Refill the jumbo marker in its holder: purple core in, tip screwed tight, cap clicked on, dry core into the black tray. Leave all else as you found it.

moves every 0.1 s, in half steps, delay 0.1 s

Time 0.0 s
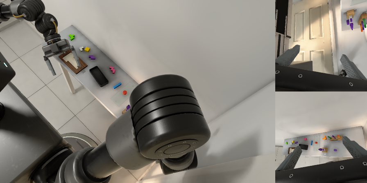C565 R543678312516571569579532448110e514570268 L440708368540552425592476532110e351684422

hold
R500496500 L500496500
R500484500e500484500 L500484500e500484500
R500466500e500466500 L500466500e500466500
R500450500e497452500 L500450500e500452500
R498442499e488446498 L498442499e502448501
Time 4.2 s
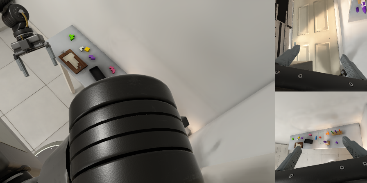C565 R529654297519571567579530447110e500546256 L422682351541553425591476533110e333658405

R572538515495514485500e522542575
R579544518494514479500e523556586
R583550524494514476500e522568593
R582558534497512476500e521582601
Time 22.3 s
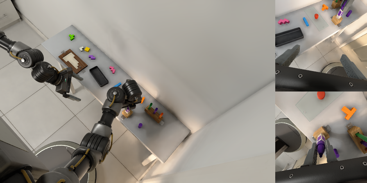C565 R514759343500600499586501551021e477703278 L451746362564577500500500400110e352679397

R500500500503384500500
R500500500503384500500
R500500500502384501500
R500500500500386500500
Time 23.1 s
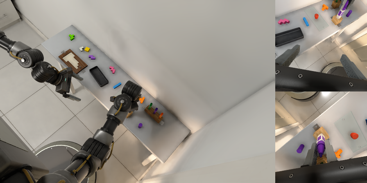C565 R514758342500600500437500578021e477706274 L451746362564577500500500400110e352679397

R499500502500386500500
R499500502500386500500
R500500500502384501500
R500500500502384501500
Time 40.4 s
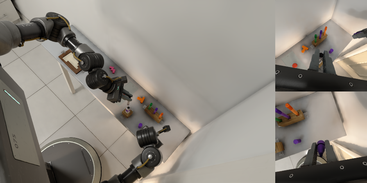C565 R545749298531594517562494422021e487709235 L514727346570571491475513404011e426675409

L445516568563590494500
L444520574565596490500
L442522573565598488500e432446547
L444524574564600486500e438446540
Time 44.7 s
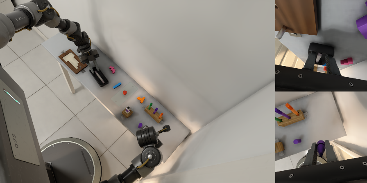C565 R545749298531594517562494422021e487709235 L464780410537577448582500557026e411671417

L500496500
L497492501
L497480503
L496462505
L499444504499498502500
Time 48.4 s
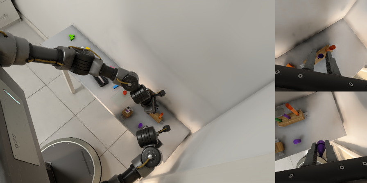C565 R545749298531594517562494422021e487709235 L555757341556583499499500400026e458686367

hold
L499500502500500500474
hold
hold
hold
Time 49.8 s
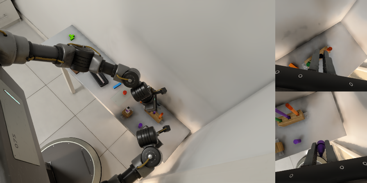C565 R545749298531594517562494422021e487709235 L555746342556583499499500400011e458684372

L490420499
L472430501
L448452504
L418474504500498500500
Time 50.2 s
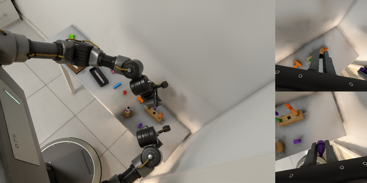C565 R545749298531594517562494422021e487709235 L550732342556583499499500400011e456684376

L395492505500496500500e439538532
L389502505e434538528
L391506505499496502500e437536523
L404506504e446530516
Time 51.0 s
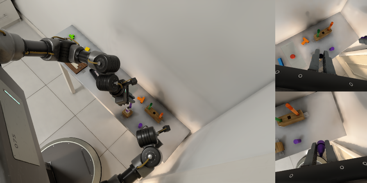C565 R545749298531594517562494422021e487709235 L517732343556583501502500400011e437693386

L494502500
hold
hold
hold
L501502498e504492508
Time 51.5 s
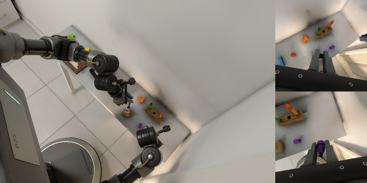C565 R545749298531594517562494422021e487709235 L516732343556583500502500400011e437692387

L499504497503500499500e502492507
L499506497
L499512497
L498516499
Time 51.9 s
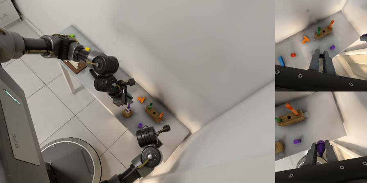C565 R545749298531594517562494422021e487709235 L516733343556583502502501400011e436691387

L500526500
L500536500
L500548500
L498556499
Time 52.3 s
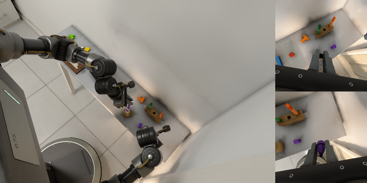C565 R545749298531594517562494422021e487709235 L517741343556583502502501400011e432694388

L498558499
L498558499
L499550502
L499542502
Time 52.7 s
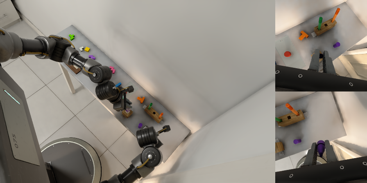C565 R545749298531594517562494422021e487709235 L516752343556583502502501400011e428695389

L500528500
L500516500
L500506500
hold
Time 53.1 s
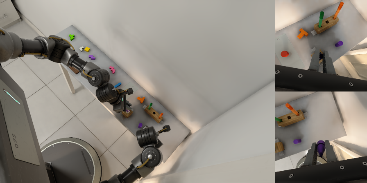C565 R545749298531594517562494422021e487709235 L516756343556583501502501400011e428696388

hold
L500500500500500500535
hold
hold
hold
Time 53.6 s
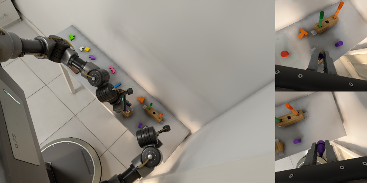C565 R545749298531594517562494422021e487709235 L516756343556583501502500400029e427696388

hold
hold
hold
L496494499e503496505
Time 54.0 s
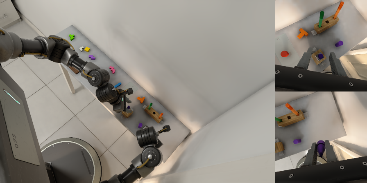C565 R545749298531594517562494422021e487709235 L516756343556583501502501400046e427696388

L490486499e497494508
L479476499500504500500e487494515
L466470499499508497500e475494523
L448468497497520495500
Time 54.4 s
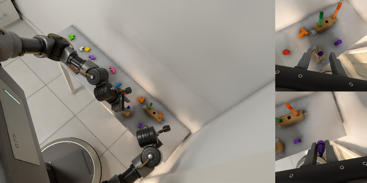C565 R545749298531594517562494422021e487709235 L513752343557582500499500400046e425695391

L432470496498532493500
L423474495497542491500
L426480494497544489500
L442486495497536489500
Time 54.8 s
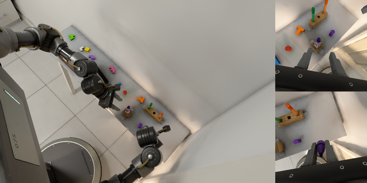C565 R545749298531594517562494422021e487709235 L498746342560579484474500403046e412690402

L463492496498524493500
L484496499499512497500
hold
hold
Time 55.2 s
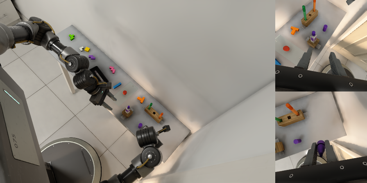C565 R545749298531594517562494422021e487709235 L494745341560577476463500407046e407688405

L500500500
hold
B499500504
B496500516
B493500533
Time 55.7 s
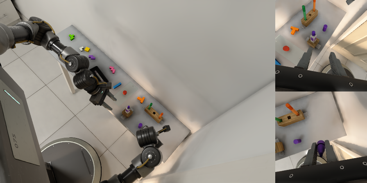C565 R545749299531594517562494422021e487709236 L493745342560577477464500407046e404688405

R497498503 B489500550
L493498502 B486499562
B484499570
R497498501 B484499572
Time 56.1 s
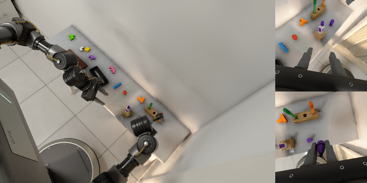C565 R535749318528594521573494432021e487709248 L477746352563577486478500402046e377688401

L500500500 B485499568
B487499560
L503500499 B489499548
R501500498 B492500531
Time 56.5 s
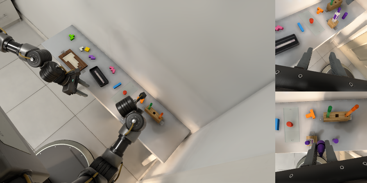C565 R518749338524594526584493447021e485709260 L455745361564577498497500400046e349688391

R503500497 B496500514
R504502495 L504500498
hold
hold
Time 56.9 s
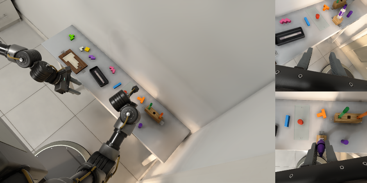C565 R514749342523594527586493450021e484709261 L450745362564577500501500400046e346688389

L500500500
hold
hold
hold
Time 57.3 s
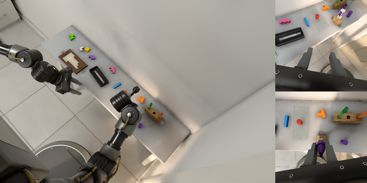C565 R514749342523594527586493450021e484709261 L450745362564577500501500400046e346688389

R503500500
hold
hold
R499502502497500503500
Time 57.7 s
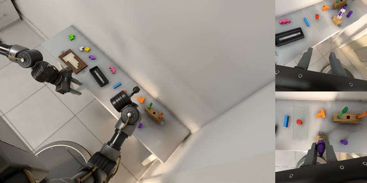C565 R514749342522594527586494450021e484709261 L451745362564577500501500400046e346688390

R499506502492500506500
R499514504484500513500
R499520504477498517500
R497522503473498522500
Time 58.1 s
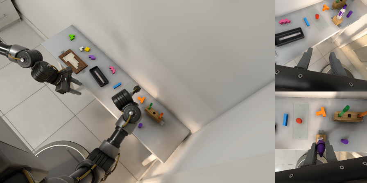C565 R514751342517597520587495450021e481706270 L450745362564577500501500400046e346688389

R496522502471498522500
R496520502476498519500
R500518500483498514500
R501516498
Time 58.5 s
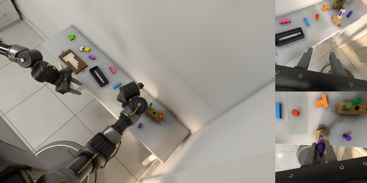C565 R514755343502600503588499453021e484700280 L450745362564577500501500400046e346688389

R501514498496500502500
R500510500
R500506500500500500500
hold
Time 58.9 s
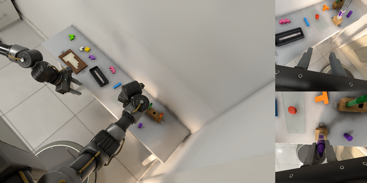C565 R514758343500600499588499453021e486699280 L450745362564577500501500400046e346688389

hold
hold
R500502500502508501500
R500502500500546500500
R500502500500588500500
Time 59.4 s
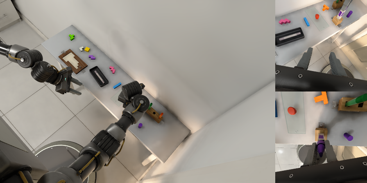C565 R514758343500600500582500443021e485699280 L450745362564577500501500400046e346688389

R500502500500614500500
R500502500501620498500
R500502500501620498500
R498502499501620498500
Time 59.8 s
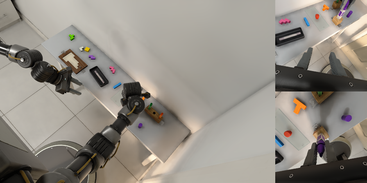C565 R514758343500600500517500401021e481703277 L450745362564577500501500400046e346688389

R500502500501620498500
R500502500500620500500
R500502500500620500500
R500502500500620500500
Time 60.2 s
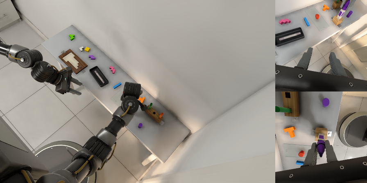C565 R514758343500600500438500421021e478705275 L450745362564577500501500400046e346688390

R500502500500620500500
R498502499500620500500
R498502499500620500500
R500502500500620500500
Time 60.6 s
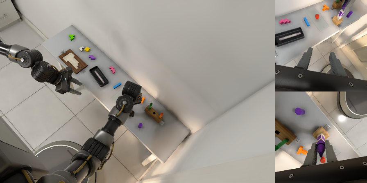C565 R514758343500600500400500493021e477706274 L450745362564577500501500400046e346688390

R500502500500618500500
R498502499500618500500
R498502499500618500500
R500502500500620503500
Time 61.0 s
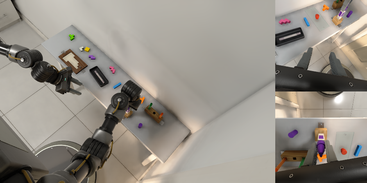C565 R514758343501600500428500569021e477705275 L450745362564577500501500400046e346688390

R500502500500618503500
R498502499500618500500e501486524
R497502500500618500500
R497502500500618500500
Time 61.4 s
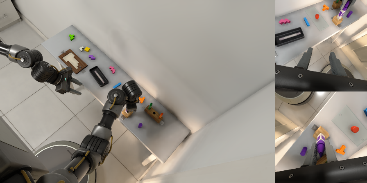C565 R514758343501600501502499600021e477703279 L450745362564577500501500400046e346688389

R499502502499618502500
R500502500500618503500
R500502500500618500500e493480530
R497502500500620500500e496488517
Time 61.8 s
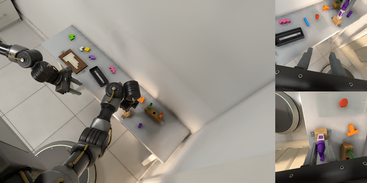C565 R514758342500600500575500566021e476699285 L450745362564577500501500400046e346688390

R497502500500620500500e497494510
R500502500502620501500e498498506
R500502500500618503500e499498502
R500502500500618503500e500500497
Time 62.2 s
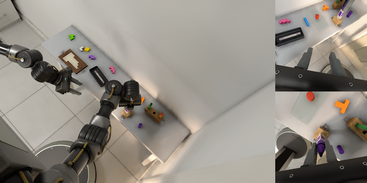C565 R514758342500600500599500489021e476698287 L450745362564577500501500400046e346688390

R499502502500620500500e498500499
R499502502500612500500e499500502
R500502500500574500500
R500502500502530501500
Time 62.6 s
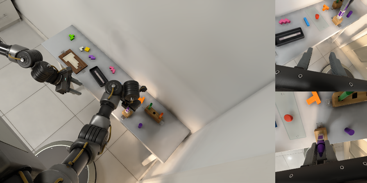C565 R514758343501600500568499427021e476698287 L450745362564577500501500400046e346688390

hold
hold
R500502500499498502510
hold
